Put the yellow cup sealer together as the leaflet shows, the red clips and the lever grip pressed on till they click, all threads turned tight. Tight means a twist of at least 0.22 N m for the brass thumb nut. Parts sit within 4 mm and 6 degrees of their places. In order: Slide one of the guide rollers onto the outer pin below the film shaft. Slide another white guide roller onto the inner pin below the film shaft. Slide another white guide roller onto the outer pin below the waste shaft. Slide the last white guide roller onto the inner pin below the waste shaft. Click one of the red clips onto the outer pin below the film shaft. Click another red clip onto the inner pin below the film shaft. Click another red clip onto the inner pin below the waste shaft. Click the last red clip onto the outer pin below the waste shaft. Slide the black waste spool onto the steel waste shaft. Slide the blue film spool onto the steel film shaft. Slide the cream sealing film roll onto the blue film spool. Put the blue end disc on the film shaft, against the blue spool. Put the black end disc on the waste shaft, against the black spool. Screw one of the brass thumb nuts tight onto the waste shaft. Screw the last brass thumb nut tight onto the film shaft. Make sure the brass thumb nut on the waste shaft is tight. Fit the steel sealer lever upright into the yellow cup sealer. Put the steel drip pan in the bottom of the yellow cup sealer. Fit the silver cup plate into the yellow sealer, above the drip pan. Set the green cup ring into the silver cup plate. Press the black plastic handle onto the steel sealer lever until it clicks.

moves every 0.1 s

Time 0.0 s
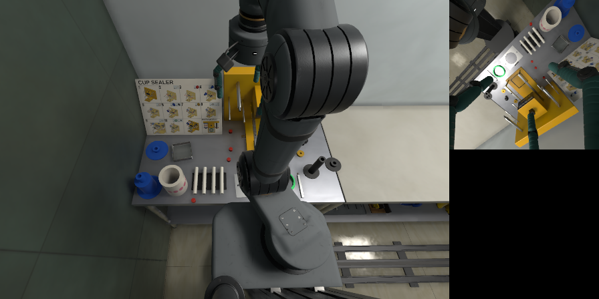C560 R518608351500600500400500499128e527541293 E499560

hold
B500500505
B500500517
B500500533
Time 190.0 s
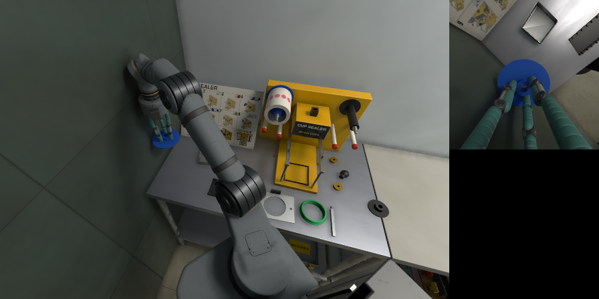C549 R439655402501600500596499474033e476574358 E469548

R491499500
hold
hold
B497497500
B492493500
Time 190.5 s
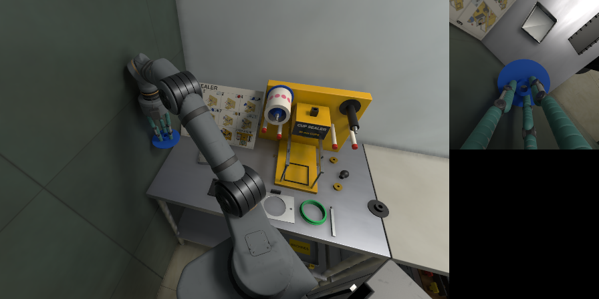C549 R439655402501600500596499474033e476574358 E469548

B486487500
B482482499
B476477499
B471472499
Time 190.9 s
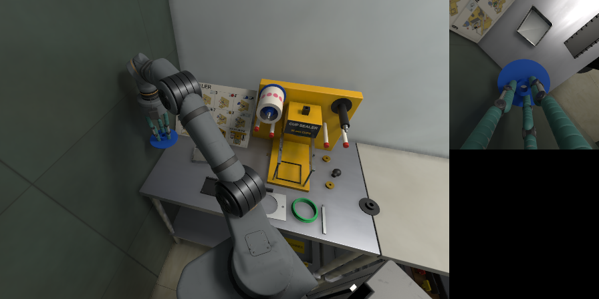C549 R437654402499600500597501474033e477574358 E469548

B467467499
B463464499
B459461499
B456458499
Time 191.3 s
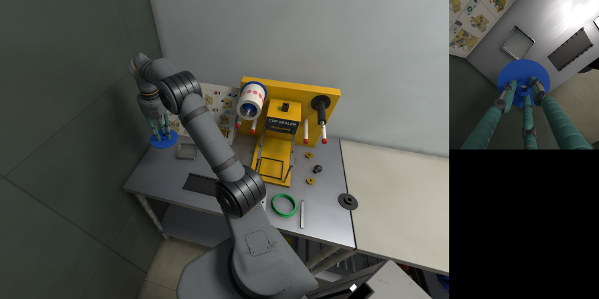C549 R438654402499600500597501474033e477574358 E469548

B454456499
B452453499
B451451499
B450451499
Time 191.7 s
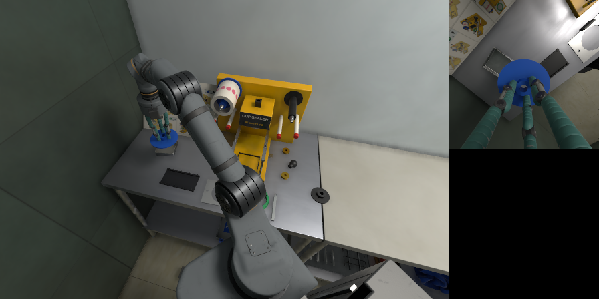C549 R437654402499600500597501474033e476574358 E469548

B449450499
B449450500
B450451500
B452453499
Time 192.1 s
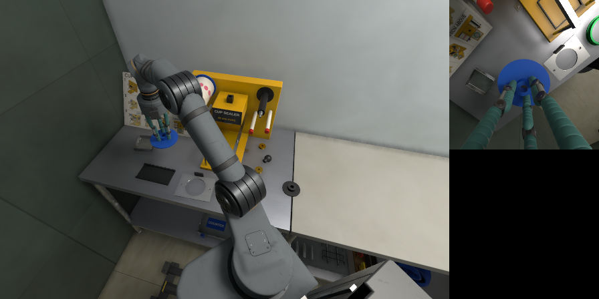C549 R437654402499600500597501474033e476574358 E469548

B454455499
B457457499
B459460499
B463464499
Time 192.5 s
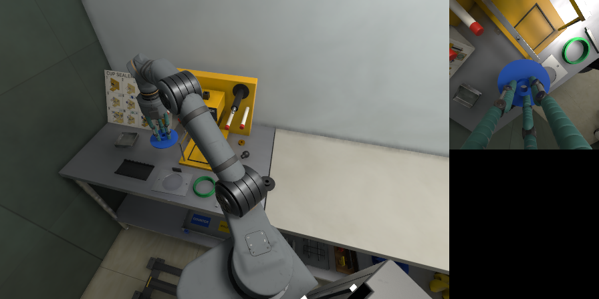C549 R437654402499600500597501474033e476574358 E469548

B467467499
B471472499
B476476500
B482481500
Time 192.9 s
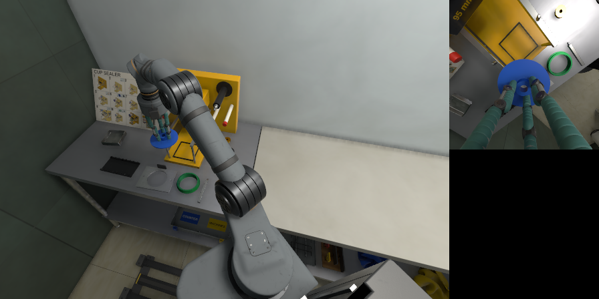C548 R437654402499600500597501474033e476574358 E469548

B486486500
B491492500
hold
hold
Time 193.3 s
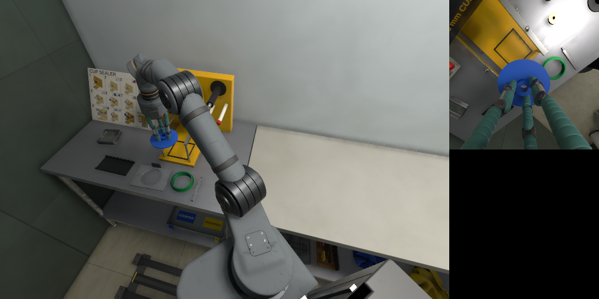C548 R437654402499600500597501474033e476574358 E469548

hold
hold
hold
hold
